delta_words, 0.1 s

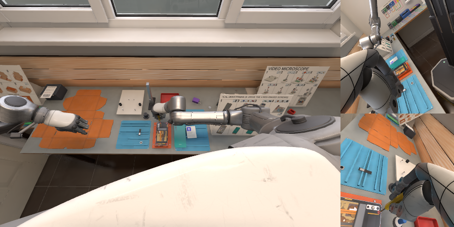R -72 715 384, -3 100 4, -93 -4 37, 4, tips 17 38 134, 26 58 135, 8 59 135, -11 38 70. L -407 557 218, 17 98 0, -98 17 0, 0, tips 23 -48 87, 19 -52 135, 6 -47 80, -11 -44 71. Base. Head -18 60. Camera 830, 0 87 50, 100 0 0

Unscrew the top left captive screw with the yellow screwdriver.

R right 1 down 3 near 1 tipnear 1 ccw 15 close 4t503517494i498491497m499489495r500500500 L away 1 tipaway 0t500500500i499500500m500500500r500500500 B500500500 E501500
